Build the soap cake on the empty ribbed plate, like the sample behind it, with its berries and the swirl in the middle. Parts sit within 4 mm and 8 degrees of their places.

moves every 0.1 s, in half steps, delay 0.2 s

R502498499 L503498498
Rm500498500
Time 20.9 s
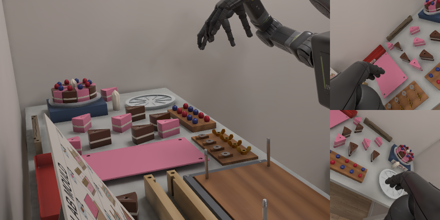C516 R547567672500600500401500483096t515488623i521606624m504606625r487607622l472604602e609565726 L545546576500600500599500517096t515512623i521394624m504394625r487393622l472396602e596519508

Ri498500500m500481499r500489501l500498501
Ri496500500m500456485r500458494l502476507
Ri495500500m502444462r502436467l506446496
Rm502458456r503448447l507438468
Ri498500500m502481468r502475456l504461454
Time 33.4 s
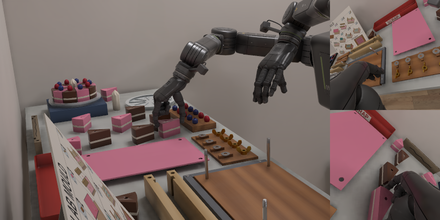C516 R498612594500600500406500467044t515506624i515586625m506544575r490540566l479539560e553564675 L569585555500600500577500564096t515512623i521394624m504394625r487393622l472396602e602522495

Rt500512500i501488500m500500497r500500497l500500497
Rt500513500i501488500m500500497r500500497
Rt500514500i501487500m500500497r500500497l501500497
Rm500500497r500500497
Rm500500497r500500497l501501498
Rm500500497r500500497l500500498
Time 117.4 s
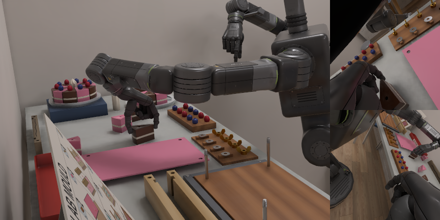C516 R570586706500600500468500405051t515501625i515592626m506543574r490540566l479539559e637572759 L477612584500600500407500463044t515493624i515413625m506456574r490460566l479461559e515569536

Lm500500497r500500497l501500498
Lm500500497l501500498
Lt501488499m500500497r500500497l500500498
Lm500500497r500500497l500500498
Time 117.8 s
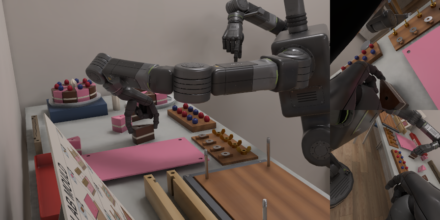C516 R570586706500600500468500405051t515501625i515592626m506543574r490540566l479539559e637572759 L478612584500600500407500463042t515492625i515414625m506456570r490460562l479461556e515569536

hold
L502492499m500500497r500499498l500499498
L502482499
L502456506501498502500
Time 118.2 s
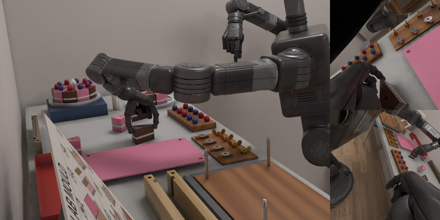C516 R570586706500600500468500405051t515501625i515592626m506543574r490540566l479539559e637572759 L477612584500600500407500463042t515492624i515414625m506456566r490460559l479461554e515569536

L504428512501492502500m500499498r500499499l500499499e499464508
L508410534500478503500
L512410560498458501500
L516434585498442501500r499499499l500499499
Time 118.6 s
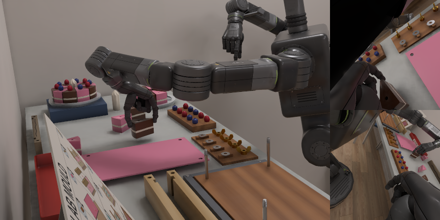C516 R570586706500600500468500405051t515501625i515592626m506543574r490540566l479539559e637571759 L477606585500600500408500461042t515492624i515414625m506456564r490459558l479459552e515566537

L517462600498432501500
L517486604498428504500e505486494
L519496606498428504500e505484496
L519496606500426503500e501480504
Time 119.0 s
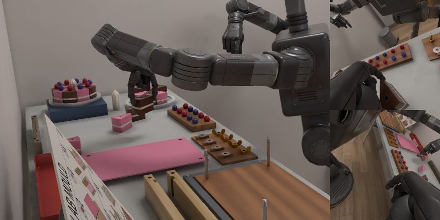C516 R570586707500600500468500405051t515501625i515592626m506543574r490540566l479539559e637571759 L480593599499600498426498433043t515492624i515414625m506455563r490458556l478458551e515561538

L520496607498426501500e498480514
L520500607498426501500e499472518
L517498607498426501500
L518498609500426503500
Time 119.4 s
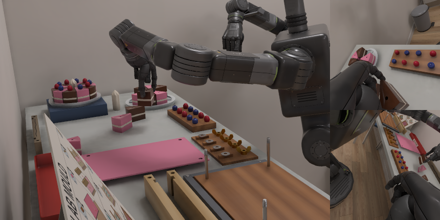C516 R570586707500600500468500405051t515501625i515592626m506543574r490540566l479539559e637572759 L483592620499600495466495406043t515492624i515414626m506455563r490458556l478458551e516557539

L517498607498426501500
L518498609498426501500e500434574
L517498607498426501500
L517498604498426501500
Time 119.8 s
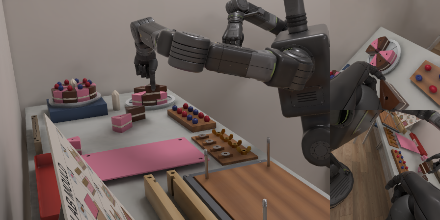C516 R570586707500600500468500405051t515501625i515592626m506543574r490540566l479539559e637572759 L486592640502600494513493401043t515492624i515414626m506455563r490458556l478458551e514550547

L516500605497426500500
L516498605497426500500
L516498605497426500500e533454645
L517502600499428498500e540468645
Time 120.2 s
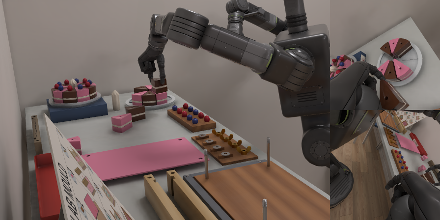C516 R570586707500600500468500405051t515501625i515592626m506543574r490540566l479539559e637572759 L489592661505600493558491419043t515492624i515414626m506455563r490458556l478458551e516537567

L516506592500432500500e542486638
L514510572500446500500
L507508547500464500500
L503504520502482499500
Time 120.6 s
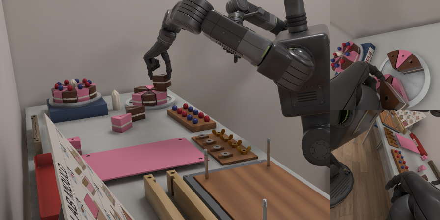C516 R570586707500600500468500405051t515501625i515592626m506543574r490540566l479539559e637572759 L492593681510599495588489454043t515492624i515414626m506455563r490458556l478458551e522531593

hold
hold
hold
hold
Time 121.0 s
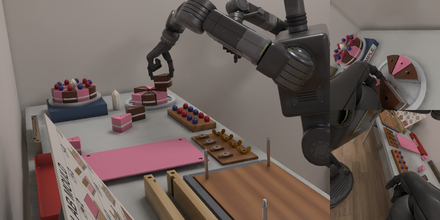C516 R570586707500600500468500405051t515501625i515592626m506543574r490540566l479539559e636572759 L493595688511599497595489470043t515492624i515414626m506455563r490458556l478458551e525532603

L502504499498502501500e492514503
L502512499e487522500
L502524496e480532500
L502534496e479536498
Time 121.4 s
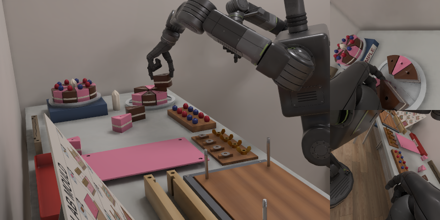C516 R570586707500600500468500405051t515501625i515592626m506543574r490540566l479539559e637572759 L493595688510599497595489469043t515492624i515414626m506455563r490458556l478458551e525533603

L502542496e477542499
L502542499
L500536497
L500528497
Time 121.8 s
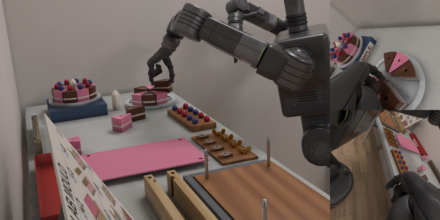C516 R570586707500600500468500405051t515501625i515592626m506543574r490540566l479539559e637572759 L493601688510599496594489469043t515492624i515414626m506455563r490458556l478458551e521539603

L500520497
L500514497
L497506500
L493502500500500503500e496514505
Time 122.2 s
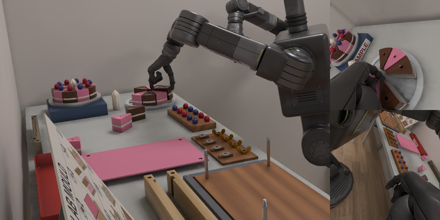C516 R570586707500600500468500405051t515501625i515592626m506543574r490540566l479539559e637572759 L493608688510599496594489469043t515492624i515414626m506455563r490458556l478458551e519543603

L494500499503500508500e493514500
L502502496504500512500e495506494
L508500494506500515500
L511504494505500514500
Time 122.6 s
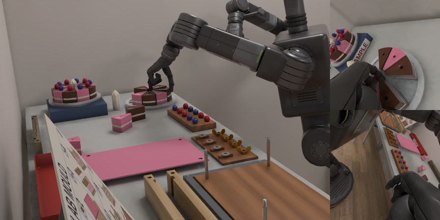C516 R570586707500600500468500405051t515501625i515592626m506543574r490540566l479539559e637572759 L492609688508600496595491469043t515492624i515414626m506455563r490458556l478458551e518545603

hold
hold
hold
L505498496
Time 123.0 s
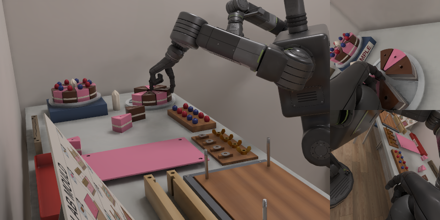C516 R570586707500600500468500405051t515501625i515592626m506543574r490540566l479539559e637572759 L492609688500600500595500469042t515491624i515413626m506455563r490458556l478458551e518544602

L505492496
L508486494
L509478496
L509466496
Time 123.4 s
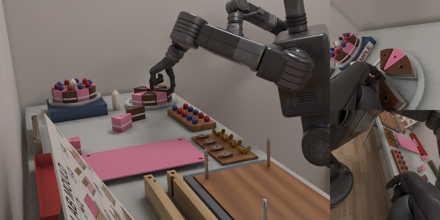C516 R570586707500600500468500405051t515501625i515592626m506543574r490540566l479539559e636572759 L493609688500600500595500469043t515492624i515413626m506455563r490458556l478458551e518544602

L508458497
L505452496
L502452496
L502458496
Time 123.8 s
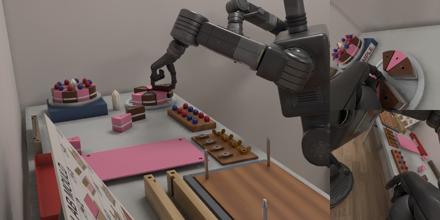C516 R570586707500600500468500405051t515501625i515592626m506543574r490540566l479539559e637572759 L494604687500600500595500469043t515492624i515413626m506455563r490458556l478458551e519541601

L500466497
L500480497
hold
hold
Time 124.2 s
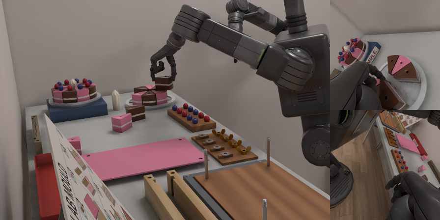C516 R570586707500600500468500405051t515501625i515592626m506543574r490540566l479539559e637572759 L494597687500600499595500469043t515492624i515413626m506455563r490458556l478458551e520538600

L497500500497500492500
L491506502495500486500
L491520502495500486500
L497534500
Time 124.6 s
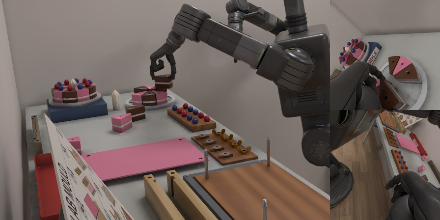C516 R570586707500600500468500405051t515501625i515592626m506543574r490540566l479539559e637572759 L494596687501600499595498469043t515492624i515413626m506455563r490458556l478458551e520539600

L500542497e496514505
L502542496
L502536496
L503530498
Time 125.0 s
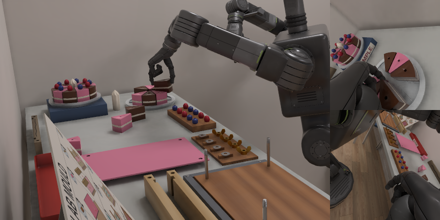C516 R570586707500600500468500405051t515501625i515592626m506543574r490540566l479539559e636572759 L493602688507600496595492469043t515492624i515413626m506455563r490458556l478458551e519543602

L500518497
L499512498
L494506499501500502500
L493502500501500504500
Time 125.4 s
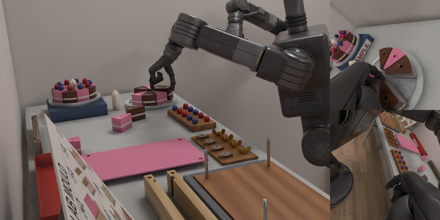C516 R570586707500600500468500405051t515501625i515592626m506543574r490540566l479539559e636572759 L493608688507600497595492469043t515492624i515413626m506455563r490458556l478458551e518545602

L494500499502500509500
L502500499504500512500
L508502497505500514500
L511502494507500512500
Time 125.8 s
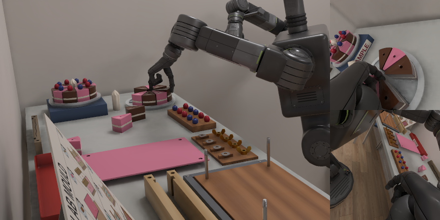C516 R570586707500600500468500405051t515501625i515592626m506543574r490540566l479539559e636572759 L492609688505600497595495469043t515492624i515413626m506455563r490458556l478458551e518546603

L508504494504500509500
hold
hold
hold
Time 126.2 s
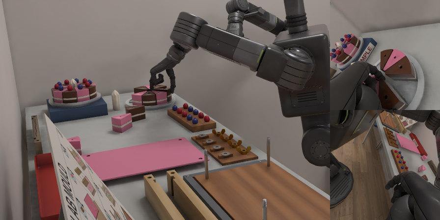C516 R570586707500600500468500405051t515501625i515592626m506543574r490540566l479539559e637572759 L493609688497600501595503469042t515491624i515413626m506455563r490458556l478458551e518544601

L504498495
L505492494
L508486494
L511478494
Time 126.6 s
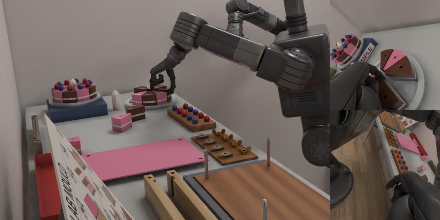C516 R570586707500600500468500405051t515501625i515592626m506543574r490540566l479539559e636572759 L493610688496600501595504469042t516491624i515413626m506455563r490458556l478458551e518544601

L512466496e510478500
L509456496
L505452496
L502454496
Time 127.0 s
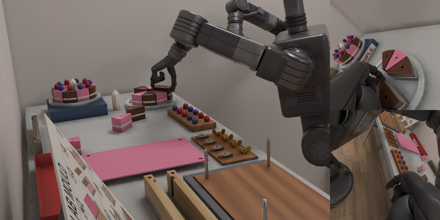C516 R570586707500600500468500405051t515501625i515592626m506543574r490540566l479539559e637572759 L494606687496600500595504469042t516491624i515413626m506455563r490458556l478458551e519542601

L500458497
L500466497
L502478499t499489500r500499499
hold
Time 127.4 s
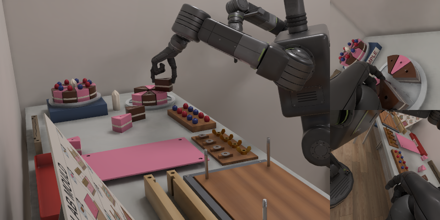C516 R570586707500600500468500405051t515501625i515592626m506543574r490540566l479539559e637572759 L494598687496600500595504469042t516491624i515413626m506455563r490458556l478458551e520538600

hold
hold
L500498497500500497500
L498496497501500494500
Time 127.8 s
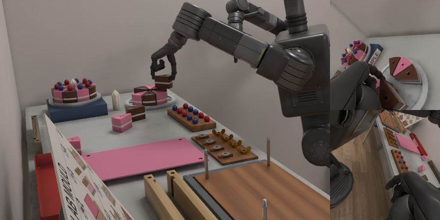C516 R570586707500600500468500405051t515501625i515592626m506543574r490540566l479539559e637572759 L494596687496600500595504469043t514492624i515414626m506455563r490457556l478458551e520537600

L494494499499498488500
L492494499500498483500t501487499
L493494500501498484500
L496496498500500490500
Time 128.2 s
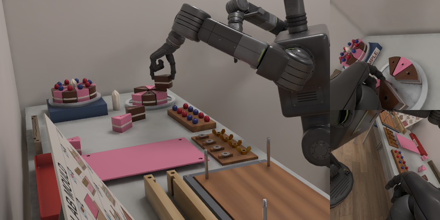C516 R570586707500600500468500405051t515501625i515592626m506543574r490540566l479539559e637572759 L494595687501600500595499469043t514492624i515414626m506455563r490457556l478458551e520538599

hold
hold
L502496499
hold
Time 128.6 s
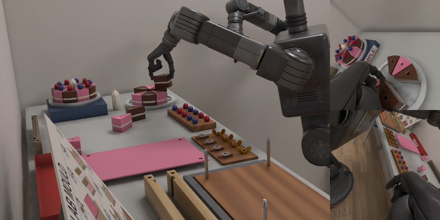C516 R570586707500600500468500405051t515501625i515592626m506543574r490540566l479539559e637572759 L493595688508600500595493469043t514492624i515414626m506455563r490457556l478458551e519540600

L500496497
hold
hold
hold
L501496494
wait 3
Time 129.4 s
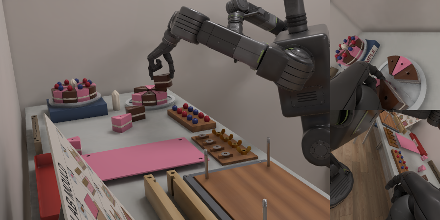C516 R570586707500600500468500405051t515501625i515592626m506543574r490540566l479539559e637572759 L493595687508600500595493469043t514492624i515414626m506455563r490457556l478458551e519540600

L502502499
L502510499503500500500
L502524499
L500534497e495512504
L500542497t502487500e496514508
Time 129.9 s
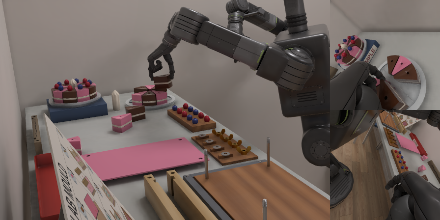C516 R570586707500600500468500405051t515501625i515592626m506543574r490540566l479539559e637572759 L493597687507600501595493469043t514492624i515414626m506455563r490457556l478458551e519540600

L500542497e496514508
L503538498
L502530496
L500520497500500500500
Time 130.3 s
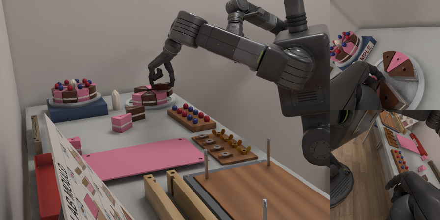C516 R570586707500600500468500405051t515501625i515592626m506543574r490540566l479539559e637572759 L493605687507600501595493469043t515492624i515414626m506455563r490457556l478458551e518543600

L498512497
L494504499
L493502500501500504500
L496500501503500508500
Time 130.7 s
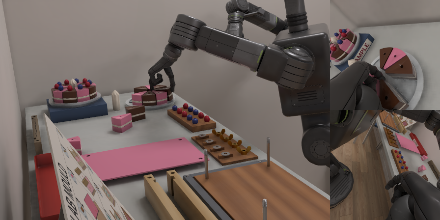C516 R570586707500600500468500405051t515501625i515592626m506543574r490540566l479539559e637571759 L493609687507600501595493469043t516492625i515414626m506455563r490457556l478458551e517545600

L503502498504500512500
L508502494505500514500
L510504493505500514500
Lt500488499
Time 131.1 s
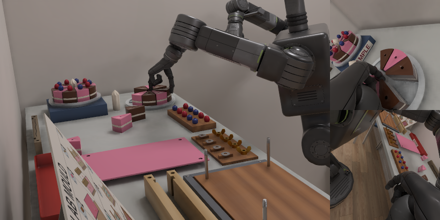C516 R570586707500600500468500405051t515501625i515592626m506543574r490540566l479539559e637571759 L492610688502600503595499469043t516492625i515414626m506455563r490457556l478458551e517545600

L505504496
L503504498
hold
hold
L505498496
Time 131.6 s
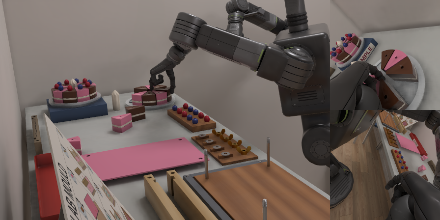C516 R570586707500600500468500405051t515501625i515592626m506543574r490540566l479539559e637571759 L492610688497600505595504469042t516491624i515413626m506455563r490457556l478458551e517544600

L505494496
L508486494
L508478494501500502500
L509466496e510476497
L509458496
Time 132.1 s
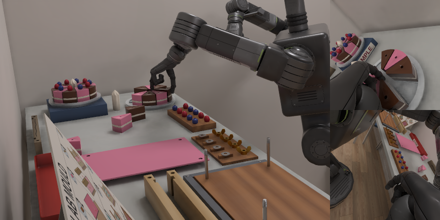C516 R570586707500600500468500405051t515501625i515592626m506543574r490540566l479539559e637571759 L493609687497600504595504469043t516492624i515413626m506455563r490457556l478458551e517544599

L505452496
L503450498
L500458497t499488500
L502468496
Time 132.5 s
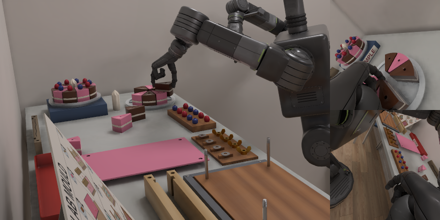C516 R570586707500600500468500405051t515501625i515592626m506543574r490540566l479539559e636572759 L494602687497600505595505469043t516492624i515413626m506455563r490457556l478458551e519539598

L500480497
hold
hold
hold
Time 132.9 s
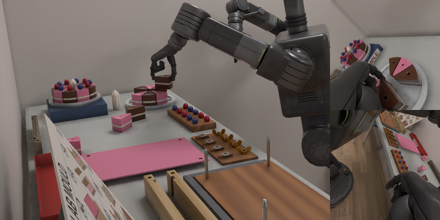C516 R570586707500600500468500405051t515501625i515592626m506543574r490540566l479539559e636572759 L494596687497600505595505469043t514492624i515414626m506455563r490457556l478458551e520537597

L500496497499500498500
L499496498496500495500
L494494499496500491500
L493494500495500486500
L494494499498500487500
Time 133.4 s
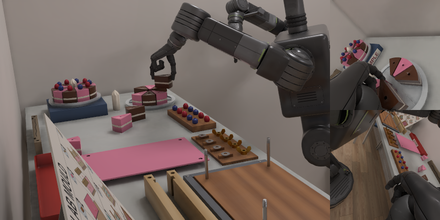C516 R570586707500600500468500405051t515501625i515592626m506543574r490540566l479539559e636572759 L494596687498600504595503469043t514492624i515414626m506455563r490457556l478458551e520537598

L497496500498500491500
Lt502487499
hold
hold
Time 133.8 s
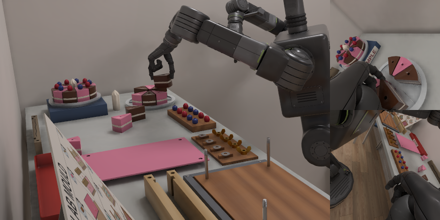C516 R570586707500600500468500405051t515501625i515592626m506543574r490540566l479539559e636572759 L493595687506600501595495469043t514492624i515414626m506455563r490457556l478458551e519539599

L502502499
L502510499
L500524497
L500534497e498508504
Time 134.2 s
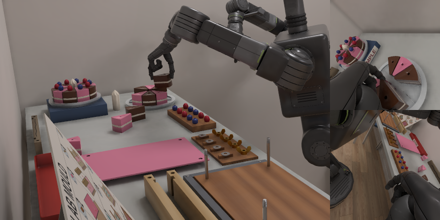C516 R570586707500600500468500405051t515501625i515592626m506543574r490540566l479539559e636572759 L493595687506600501595495470043t515492624i515413626m506455563r490457556l478458551e519539599

L502542496
L503542498
L502538496
L500530497
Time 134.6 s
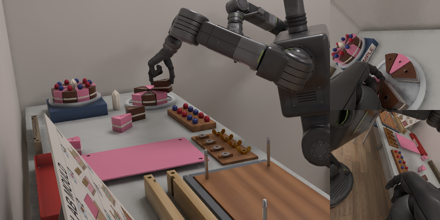C516 R570586707500600500468500405051t515501625i515592626m506543574r490540566l479539559e637572759 L493602688506600501595495470043t515492624i515413626m506455563r490457556l478458551e518541600

L500520497
L499512498
L496504501
L493502500502500503500
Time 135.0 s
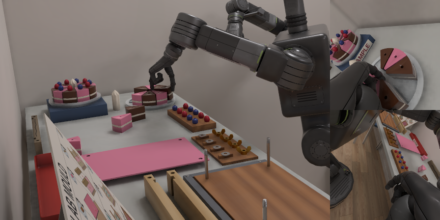C516 R570586707500600500468500405051t515501625i515592626m506543574r490540566l479539559e637572759 L493608687506600501595495470043t515492624i515413626m506455563r490457556l478458551e517544600

L496500498503500508500
L502502496504500512500
L509502496505500514500
L509502496505500514500t500488500
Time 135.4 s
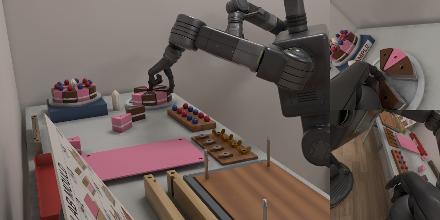C516 R570586707500600500468500405051t515501625i515592626m506543574r490540566l479539559e637572759 L492610688504600502595497470043t515492624i515414626m506455563r490457556l478458551e517545600

L506504495
L505504496
hold
hold
